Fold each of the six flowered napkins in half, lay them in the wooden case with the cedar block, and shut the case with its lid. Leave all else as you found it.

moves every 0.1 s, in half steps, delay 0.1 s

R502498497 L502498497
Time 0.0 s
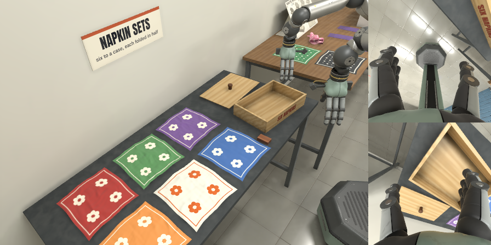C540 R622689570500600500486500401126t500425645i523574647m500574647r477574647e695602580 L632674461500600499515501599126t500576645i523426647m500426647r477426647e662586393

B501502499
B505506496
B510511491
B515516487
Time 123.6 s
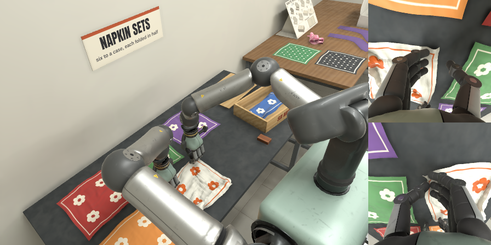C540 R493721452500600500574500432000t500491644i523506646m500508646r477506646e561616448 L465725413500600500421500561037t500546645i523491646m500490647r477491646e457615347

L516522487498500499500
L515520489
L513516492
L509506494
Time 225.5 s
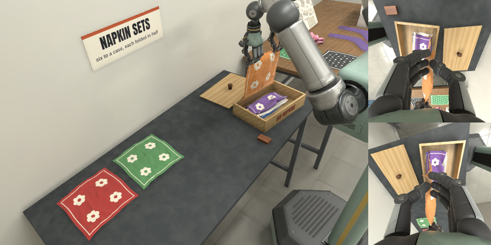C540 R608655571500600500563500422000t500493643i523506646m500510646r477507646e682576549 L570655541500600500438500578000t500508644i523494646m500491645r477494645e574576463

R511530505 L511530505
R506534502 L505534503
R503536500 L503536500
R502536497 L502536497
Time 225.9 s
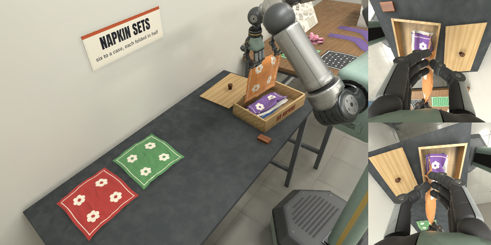C540 R610662573500600500562500421000t500493643i523506646m500510646r477507646e684579553 L572662543500600500438500578000t500508644i523494646m500491645r477494645e572579466

R505534493 L505534493
R512532486 L510532485
R517528480 L516530477
R519526477 L519528477
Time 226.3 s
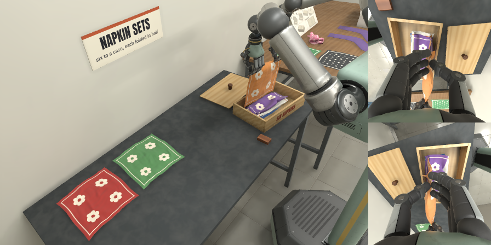C540 R611670572500600500562500421000t500493643i523506646m500510646r477507646e685582557 L573670542500600500438500578000t500508644i523494646m500491645r477494645e567583466

R519528477 L519528477
R518528478 L518526478
R517528480 L515528479
R518526478 L516526477
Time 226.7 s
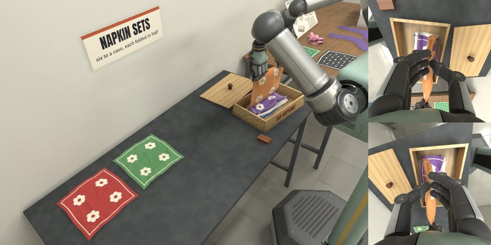C540 R615676567500600500562500421000t500493643i523506646m500510646r477507646e689584560 L577676537500600500438500579000t500508644i523494646m500491645r477494645e563585463

R519524477 L519526477
R519524477e505506506 L519526477e491506496
R519526477 L519526477
R519524477 L518524474
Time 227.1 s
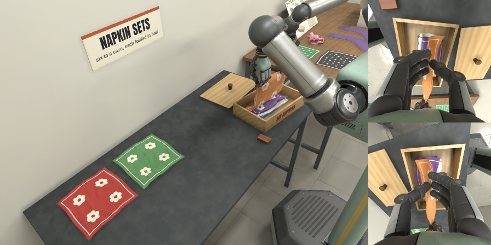C540 R618682562500600500562500421000t500493643i523506646m500510646r477507646e691586562 L580682533500600500438500579000t500508644i523494646m500491645r477494645e560587462

R520524475 L520524475
R519524477 L519524477
R520524475 L520522475
R518522474 L518522474
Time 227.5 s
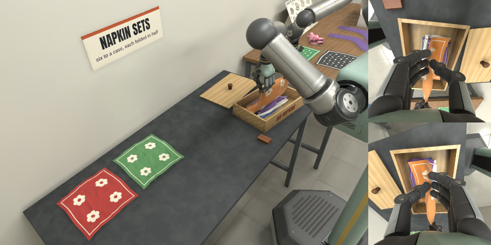C540 R622688558500600500562500421000t500493643i523506646m500510646r477507646e693588564 L584688527500600500438500579000t500508644i523494646m500491645r477494645e558588461

R518520474 L519522472
R519518477 L519520477
R517514480 L517514480
R515512481 L515512481
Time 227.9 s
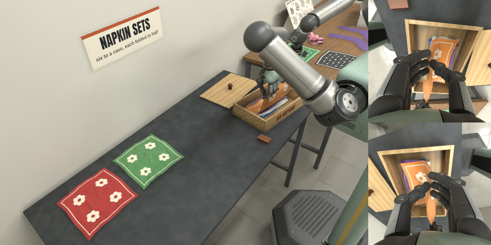C540 R626692552500600500562500421000t500493643i523506646m500510646r477507646e694590566 L588693522500600500438500579000t500508644i523494646m500491645r477494645e556590460

R513510485 L511510484
R509508487 L509508487
R507506490 L507504490
L505502493
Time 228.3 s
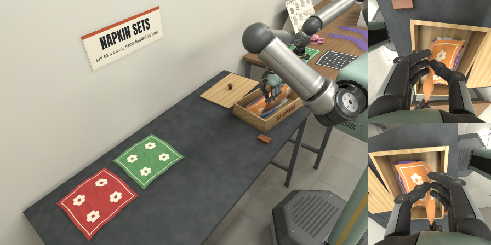C540 R629695549500600500562500421000t500493643i523506646m500510646r477507646e695591567 L590695519500600500438500579000t500508644i523494646m500491645r477494645e555591460

hold
R502498497
hold
hold
hold
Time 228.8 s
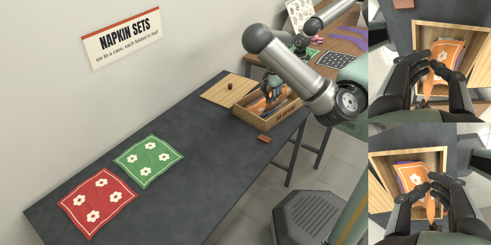C540 R629695549500600500562500421000t500493643i523506646m500510646r477507646e695591567 L591695519500600500438500579000t500508644i523494646m500491645r477494645e555592460

hold
R498502503 L499502502
R494506505502500501500 L495506507502500501500
R490512510503500502500e487502498 L490510510503500502500e504502508
R487514515505500503500 L485514514503500502500
R483518517505500503500 L483518517505500503500
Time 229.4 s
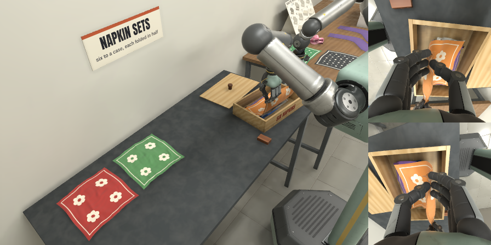C540 R628697550499600501562501421000t500493643i523506646m500510646r477507646e694592567 L590697520499600501438499579000t500508644i523494646m500491645r477494645e555592461

R482520519505500503500 L482522519505500503500
R481522521505500503500 L481522521505500503500
R481522521505500503500 L481522521505500503500
R481522521505500503500 L481522521507500505500
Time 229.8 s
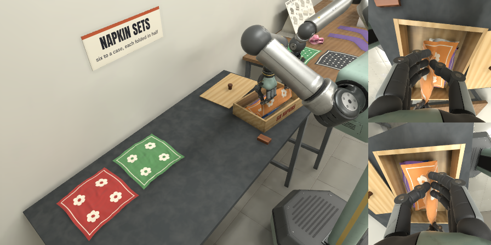C540 R624702555497600504562505421000t500493643i523506646m500510646r477507646e690594568 L585702525497600504438495578000t500508644i523494646m500491645r477494645e554595464

R481522521505500506500 L481522521507500505500
R482524519505500506500 L481522521505500503500
R483524520505500503500 L482524522504500505500
R483524520505500503500 L483524520507500505500
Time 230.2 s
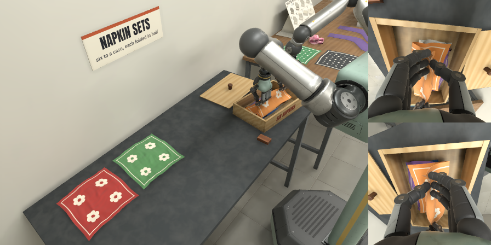C540 R619707560494599508561510422000t500493643i523506646m500510646r477507646e687598569 L581707530494600508439490578000t500508644i523494646m500491645r477494645e554598466

R483524520505500503500 L483524520507500505500
R485524519505500503500 L483524517505500503500e503514517
R485524519505500503500 L486526517505500503500
R487524515505500503500e482514502 L489524516
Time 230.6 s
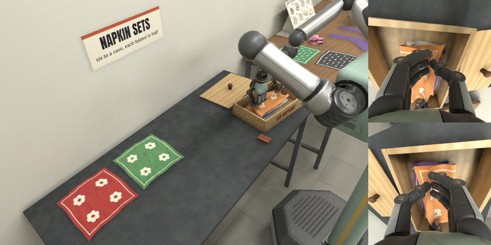C540 R615713565492599511561514422000t500493643i523506646m500510646r477507646e683601571 L577713535491599511439486578000t500508644i523494646m500491645r477494645e554601470

R488522514e484512501 L488522514503500502500
R491516509500500503500 L491516509
R497510505500500503500 L495510507502500501500
R499504502502500501500 L499504502502500501500
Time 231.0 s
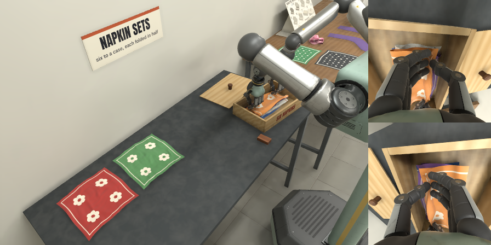C540 R613718568490599513561516422000t500493643i523506646m500510646r477507646e680604571 L574718538490599513439483578000t500508644i523494646m500491645r477494645e554604472

hold
hold
hold
Lt500511501i500497501m500499501r500497501
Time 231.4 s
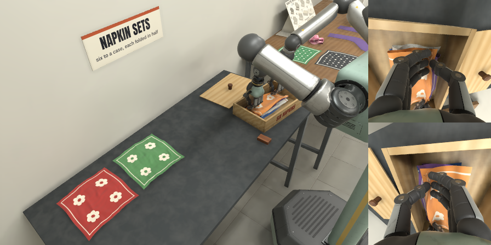C540 R612718568490599514561517422000t500493643i523506646m500510646r477507646e680605571 L574718538489598514439482578000t500508644i523494646m500491645r477494645e554605473

Lt500516501
Lt500517501
Lt500513501
hold
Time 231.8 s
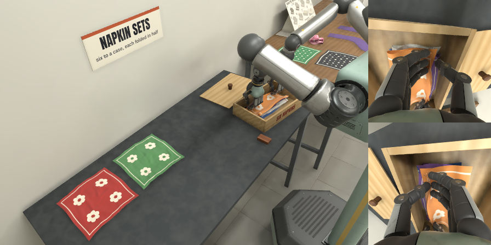C540 R612718568490599514561517422000t500493643i523506646m500510646r477507646e680605571 L574718538489598514439482577014t500522645i523491646m500491646r477491646e554605473

Lt500504500
hold
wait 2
Rt500484502i500503501m500500501r500503501
hold
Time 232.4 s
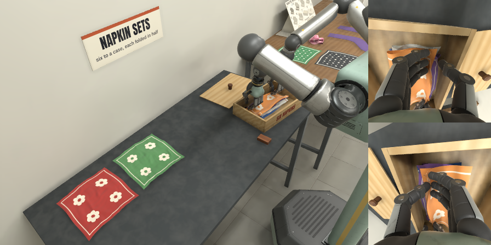C540 R612718568490599514561517422000t500493643i523506646m500510646r477507646e680605571 L574718538489598514439482577019t500528645i523491646m500490646r477491646e554605473

Rt500484501m500501501
Rt500488500
Ri500501500
hold
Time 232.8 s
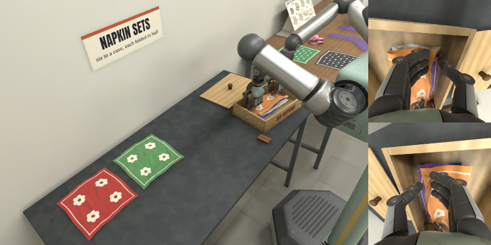C540 R612718568490599514561517422017t500475645i523509647m500510647r477509647e680605571 L574718538489598514439482577020t500528645i523491646m500490646r477491646e554605473

hold
hold
hold
R501482498498500499500 L501484498498500499500
R502466497 L501466498497500498500
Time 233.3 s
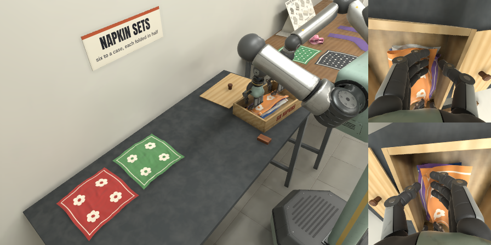C540 R612718568490599513561517422020t500472645i523510647m500510647r477509647e680605571 L574718538490598514439483578020t500528645i523491646m500490646r477491646e554605473

R501448498495500497500 L501446498495500497500
R500438500492500494500 L499436502493500495500
R486432512490500493500 L486432512492500494500
R471436524491500491500 L471436524489500492500
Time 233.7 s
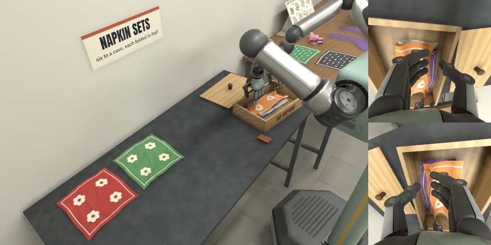C540 R612706569493599509561512422020t500472645i523510647m500510647r477509647e683600570 L573707539493599510439488578020t500528645i523491646m500490646r477491646e555600470

R463454533491500491500e458488476 L463454533491500491500
R459472535492500494500e452498478 L458472536492500494500
R453482540493500495500e445514484 L453482540493500495500
R451488542495500497500e442532489 L451486542495500497500e517524539
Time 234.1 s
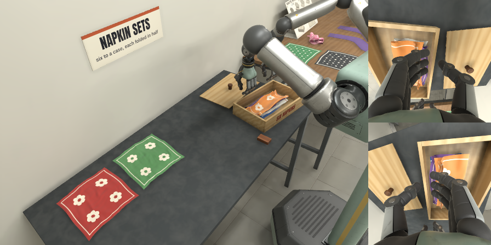C540 R603698576498600503562503421020t500472645i523510647m500510647r477509647e677597565 L565698546498600503438497579020t500528645i523491646m500490646r477491646e558598472

R459492535497500498500e445532488 L458492536497500498500e515528537
R468496524498500499500 L469496527
R484496513 L485496514
hold
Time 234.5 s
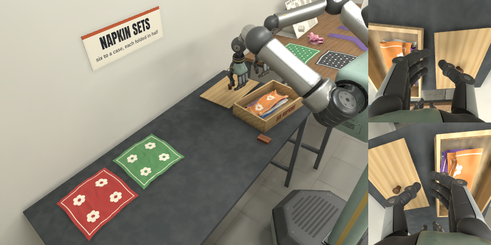C540 R595697583500600500562500421020t500472645i523510647m500510647r477509647e666602563 L557697553500600500438500579020t500528645i523491646m500490646r477491646e562602479

hold
hold
hold
hold
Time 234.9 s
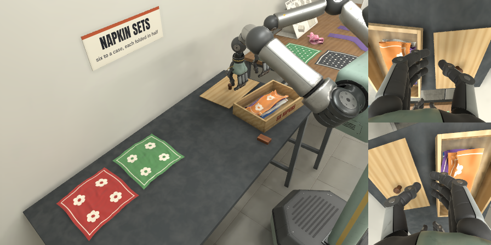C540 R595696584500600500562500422020t500472645i523510647m500510647r477509647e666602562 L557696554500600501438499579020t500528645i523491646m500490646r477491646e562602479

R503500500 L500500497
R503500500 L501500498
R503500500
hold
hold
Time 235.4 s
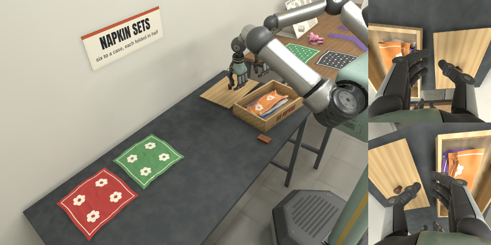C540 R595697584500600500562500422020t500472645i523510647m500510647r477509647e666602562 L557697554500600501438499579020t500528645i523491646m500490646r477491646e562602480

R507498490 L509500491498500499500
R515500481498500499500 L519500487
R522502472 L531500480
R529504462498500499500 L538504473498500499500
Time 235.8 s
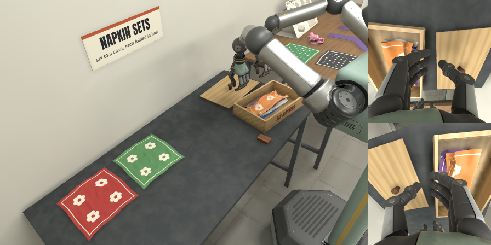C540 R597697582500600500562500421020t500472645i523510647m500510647r477509647e667602563 L559697552500600500438500579020t500528645i523491646m500490646r477491646e562602479

R531508458 L542508468
R531512458497500498500 L546512469498500499500
R527516461 L543516469497500498500
R526518462498500496500 L543520469
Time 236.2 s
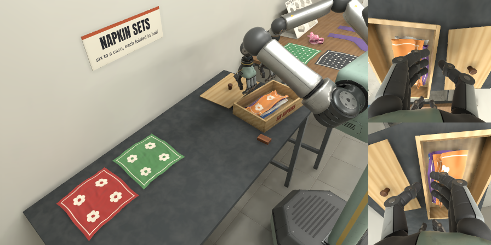C540 R603699573501600498562498421020t500472645i523510647m500510647r477509647e673601566 L568699546501600499438502579020t500528645i523491646m500490646r477491646e559601476

R525522464 L541524470
R524528466498500499500 L542528468500500497500
R522534469 L538534470497500498500
R518540474498500499500 L533540474
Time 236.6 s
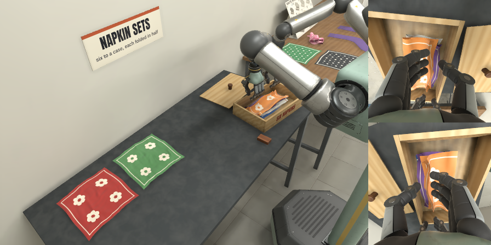C540 R608705565503600497562496422020t500472645i523510647m500510647r477509647e676603568 L577705540502600497438504579020t500528645i523491646m500490646r477491646e556603474

R511544484 L521544483498500499500
R506548492498500499500e485526507 L510546492
R502546497e485524504 L503548495
R501544498 L501544498
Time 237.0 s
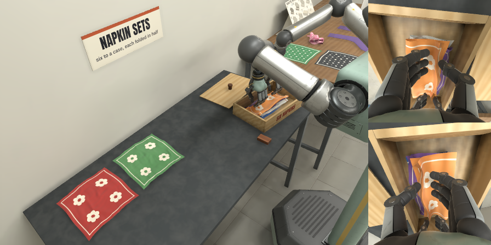C540 R610715563503600496562495422020t500472645i523510647m500510647r477509647e675608570 L581715537503600496439505579020t500528645i523491646m500490646r477491646e555608476

R501536498 L501536498e501520513
R503524500 L501524498e501510508
R502510497 L501512498
L501502498
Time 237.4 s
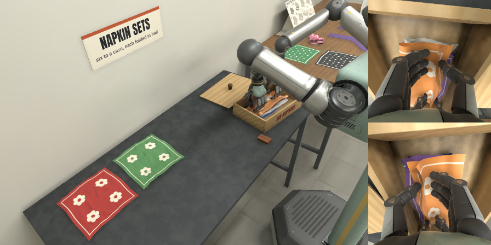C540 R610722563504600496562495421020t500472645i523510647m500510647r477509647e673612571 L581723537503600496439505579020t500528645i523491646m500490646r477491646e555612478

hold
R501498498
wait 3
L501496498
hold
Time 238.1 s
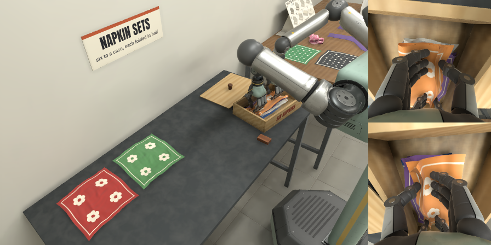C540 R610722562503600496562495422020t500472645i523510647m500510647r477509647e673612572 L581723537503600496439505579020t500528645i523491646m500490646r477491646e555613479

hold
hold
R501500498 L501502498
R501502498
L501502498
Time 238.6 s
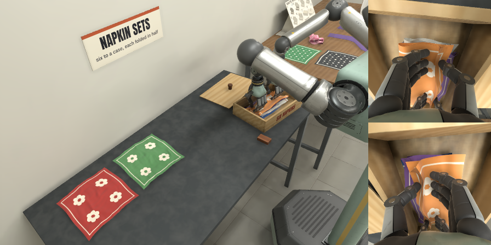C540 R610722562503600496562495422020t500472645i523510647m500510647r477509647e673612572 L581723537503600496439505579020t500528645i523491646m500490646r477491646e555613479

hold
hold
hold
R501500498 L501500498
R501502498 L501502498
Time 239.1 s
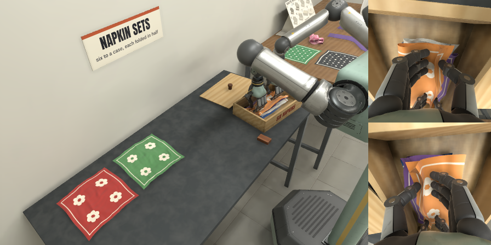C540 R610723562503600496562495422020t500472645i523510647m500510647r477509647e673613572 L581723537503600496439505579020t500528645i523491646m500490646r477491646e555613479

R501502498 L501502498
hold
hold
R501502498 L501502498
R501504498
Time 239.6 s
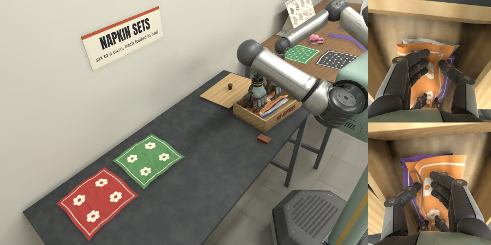C540 R610723562503600496562495422020t500472645i523510647m500510647r477509647e673613572 L581724537503600496439505579020t500528645i523491646m500490646r477491646e555613479

L501502498
hold
hold
hold
